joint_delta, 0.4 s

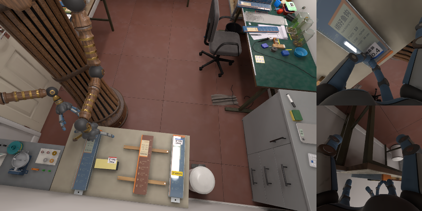R joints -87 -52 5 117 -41 -69 53, 311 -231 -6, 67 -4 -74, 51 75 42, 195, tips 0 -110 179, 110 0 179, 0 109 179, -110 0 179. L joints -27 21 -12 77 8 -101 87, 561 -121 53, -7 -1 -100, -67 -74 6, 195, tips 0 149 154, 8 0 176, 0 -137 162, -9 0 177. Torso joints 543. Base. Camera 1106 82 1262, -35 26 -90, 59 81 0

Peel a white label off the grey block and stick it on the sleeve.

R500499501501501500499500t500500500i500500500m500500500r500500500 L501498501494501507498500t500500500i500500501m500498499r504500498 B500500500
